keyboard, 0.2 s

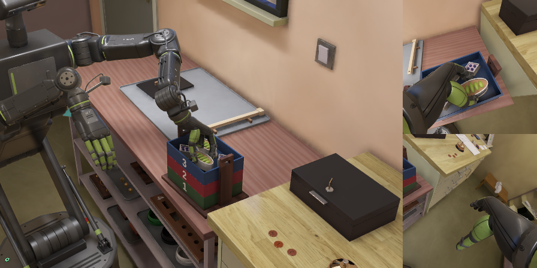R -276 834 1209, 0 100 0, 65 0 -76, 96, tips 15 -12 123, 21 106 124, 4 106 125, -13 107 122, -28 104 102. L 9 950 1360, 7 89 -46, -80 -22 -56, 38, tips 15 -20 124, 23 -72 125, 6 -73 125, -10 -43 56, -22 -42 51. Base. Camera 1108, 0 54 84, 100 0 0

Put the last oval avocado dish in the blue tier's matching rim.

L> f5 x15
